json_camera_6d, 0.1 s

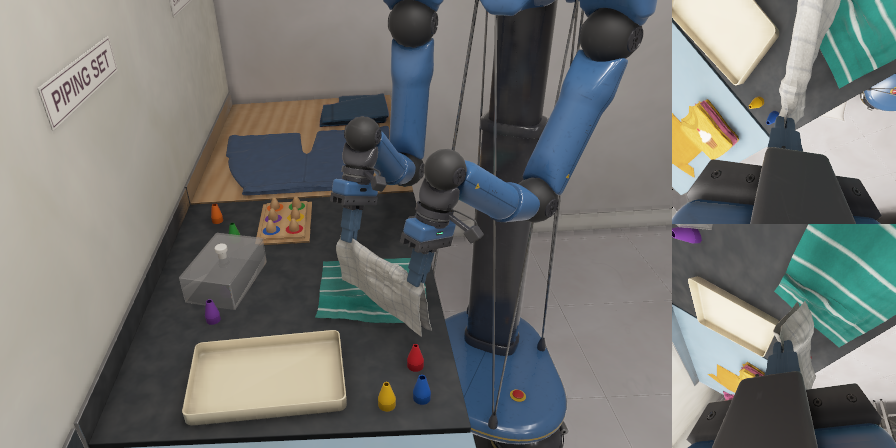R 29 27 1255, -13 97 18, 77 -2 64, 2. L 157 106 1114, -18 91 37, 76 -11 64, 2. Base. Camera 1692, -6 -85 -53
{"right": {"position": [0.029, 0.027, 1.255], "rotation": [-0.630, -0.221, 0.745, 0.766, -0.022, 0.642], "gripper": 0.002}, "left": {"position": [0.157, 0.106, 1.114], "rotation": [-0.620, -0.394, 0.678, 0.763, -0.105, 0.637], "gripper": 0.002}, "base": [0.000, 0.000, 0.000]}

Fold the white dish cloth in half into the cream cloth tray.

{"right": {"position": [0.005, 0.038, 1.236], "rotation": [-0.689, -0.222, 0.690, 0.710, -0.012, 0.704], "gripper": 0.000}, "left": {"position": [0.144, 0.110, 1.103], "rotation": [-0.680, -0.388, 0.622, 0.707, -0.123, 0.697], "gripper": 0.002}, "base": [0.000, 0.000, 0.000]}
